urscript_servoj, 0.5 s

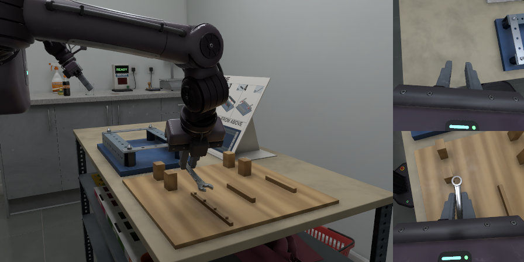R joints 113 86 -121 94 -68 36 -158, 437 -383 97, 11 59 -80, 98 -18 1, 12. L joints 56 134 -57 136 -41 17 -78, 361 428 215, 56 -11 -82, -20 -98 0, 24. Torso joints 722. Base. Camera 148 -998 309, 44 87 -20, 89 -45 -1
servoj([1.9666, 1.4945, -2.1068, 1.6359, -1.1881, 0.6213, -2.7497]) # right
rq_move(228) # right
servoj([0.9840, 2.3382, -0.9902, 2.3689, -0.7234, 0.3044, -1.3662]) # left
rq_move(199) # left
set_torso([0.722])
set_base([0.000, 0.000, 0.0000])

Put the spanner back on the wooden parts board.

servoj([1.8610, 1.5521, -2.1640, 1.6139, -1.1857, 0.6195, -3.0077]) # right
rq_move(255) # right
servoj([0.9829, 2.3368, -0.9894, 2.3682, -0.7240, 0.3034, -1.3659]) # left
set_base([0.000, 0.000, 0.0004])
